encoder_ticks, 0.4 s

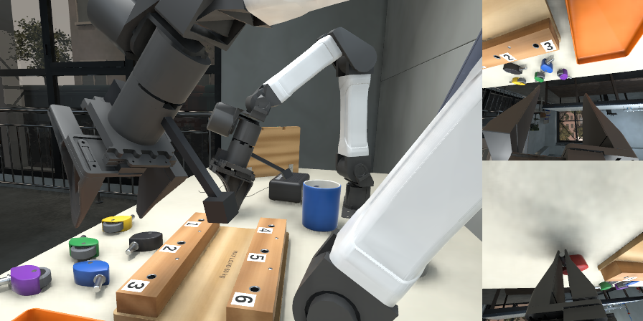R joints 29 4 125 29 85 -8, 335 -139 22, 29 26 -92, -61 79 3, 9. L joints 4 -31 129 41 88 -16, 323 289 143, 65 -8 -76, 30 94 16, 75. Camera 75 564 265, 33 -93 -18, -94 -34 1
2377,2089,3466,2384,3016,1959,9,2093,1697,3517,2516,3052,1865,75

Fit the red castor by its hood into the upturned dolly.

2352,1993,3474,2392,2930,1893,0,2147,1668,3544,2420,2980,1904,72
